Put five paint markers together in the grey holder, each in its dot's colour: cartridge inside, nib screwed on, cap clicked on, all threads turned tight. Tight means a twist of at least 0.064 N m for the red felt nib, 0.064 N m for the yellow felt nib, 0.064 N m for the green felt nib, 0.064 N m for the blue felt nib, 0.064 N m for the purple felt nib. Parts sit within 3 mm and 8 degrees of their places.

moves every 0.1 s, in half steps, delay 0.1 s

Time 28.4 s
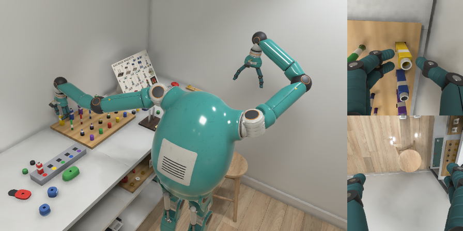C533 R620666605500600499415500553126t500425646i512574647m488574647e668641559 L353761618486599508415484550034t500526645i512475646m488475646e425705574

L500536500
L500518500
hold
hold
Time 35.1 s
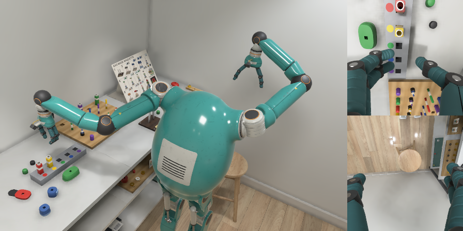C533 R620666605500600500415500553126t500425646i512574647m488574647e668641559 L371728534495600503413494549034t500526645i512475647m488475647e443692516

L514502601e486522524
L517508608502500501500e481528533
L517508608502500501500e479524537
L517506608502500501500e476520540
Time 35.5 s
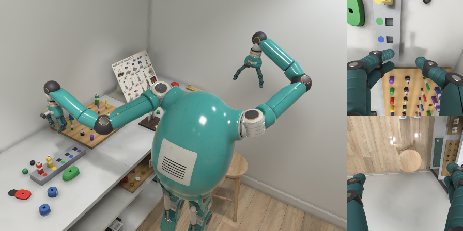C533 R620666605500600499415500553126t500425646i512574647m488574647e668641559 L374728556493600504413492549034t500526645i512475647m488475647e439697523

L517506608502500501500e474518546
L515506606502500501500e475518551
L514506608500500503500
L515506609
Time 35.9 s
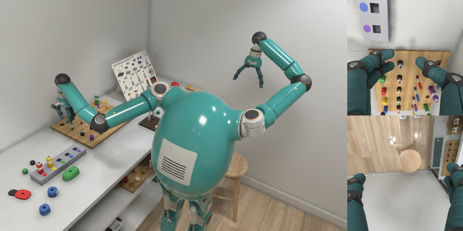C533 R620666605500600499415500553126t500425646i512574647m488574647e668641559 L377730580492600505413490548034t500526645i512475647m488475647e433701534

L517506611503500502500e473490550
L517506608503500502500e475486551
L516506605e476494563
L515506609502502501500e477500574
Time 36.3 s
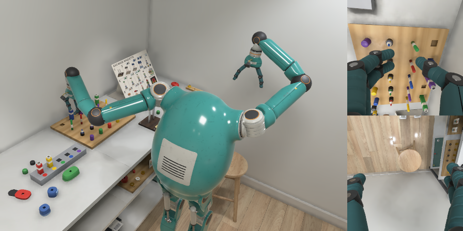C533 R620666605500600500415500553126t500425646i512574647m488574647e668641559 L381731604490599506413489548034t500526645i512475647m488475647e427699547

L515506609502500504500e481502579
L517506608502500504500e483488573
L517508608e484474572
L517508608502500501500
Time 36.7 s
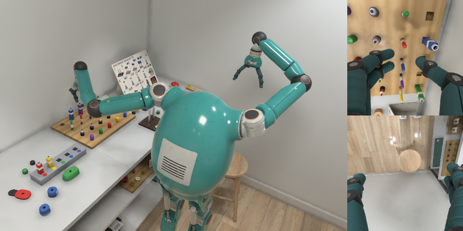C533 R620666605500600500415500553126t500425646i512574647m488574647e668641559 L384733628488599507414487549034t500526645i512475647m488475647e423696564

L515510606503500502500
L515512609
L517512608500500503500
L517514608500500503500
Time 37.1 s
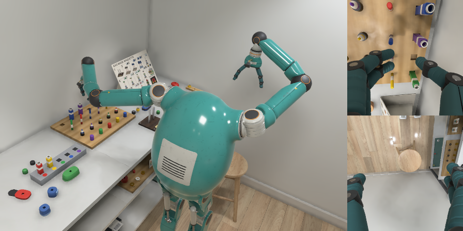C533 R620666605500600500415500553126t500425646i512574647m488574647e668641559 L387736653487599508414485549034t500526645i512475647m488475647e423693584

L515516606
L516522602503500502500e528496596
Re500504503 L513526592e535500591
L509528566
